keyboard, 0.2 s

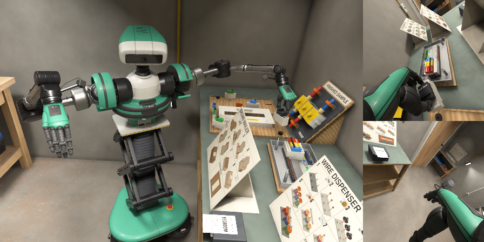R -374 516 748, 0 100 0, 45 0 -90, 96, tips 15 -12 123, 21 106 124, 4 106 125, -13 107 122, -28 104 102. L 554 639 1261, 0 100 -1, -33 1 94, 25, tips 15 -20 124, 15 -74 125, 7 -45 63, -10 -42 56, -22 -42 51. Base. Camera 826, 1 49 87, 100 -3 0

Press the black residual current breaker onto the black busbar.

L> d2 s52 q14 x15 thumb 0 2 1 index -1 -2 1 ring 0 -1 -1
